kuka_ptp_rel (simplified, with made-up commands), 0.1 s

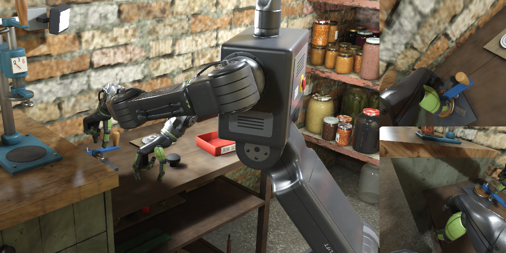R joints 31 38 -69 120 23 -54 68, 357 1 65, -14 42 -90, 95 31 0, 32, tips 15 14 124, 15 80 125, 7 44 74, -10 40 66, -21 39 59. L joints 69 -10 -85 45 43 -52 37, 605 -127 93, 5 9 -99, -89 46 0, 23, tips 15 -20 124, 15 -73 126, 6 -43 75, -10 -40 66, -22 -39 59. Torso joints 402. Base. Camera -222 1167 750, 33 -87 -37, -93 -36 1

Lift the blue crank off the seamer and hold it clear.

R: GRIP(32.5)
L: PTP_REL {A1 -0.07, A2 0.34, A3 0.00, A4 0.38, A5 -0.06, A6 -0.01, A7 0.05}
L: GRIP(23.5)
